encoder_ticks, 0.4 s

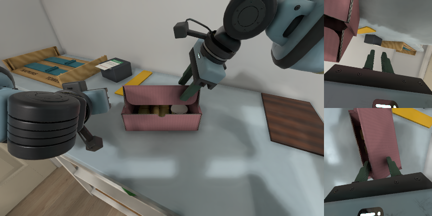R joints 142 33 -87 98 101 -73 -26, 561 -63 130, 28 38 -88, 96 0 30, 48. L joints 155 40 -112 136 -138 93 111, 541 190 121, 90 19 -40, -22 98 -3, 20. Torso joints 301. Base. Head 0 40. Camera 231 0 332, 77 0 -64, 0 -100 0
3663,2424,1060,3166,3195,1215,1757,48,3810,2508,774,3596,475,3101,3314,20,301,0,0,2048,2047,2499

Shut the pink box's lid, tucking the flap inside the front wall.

3653,2452,1041,3246,3132,1256,1804,48,3765,2579,855,3501,565,3050,3166,20,302,0,0,2048,2047,2499
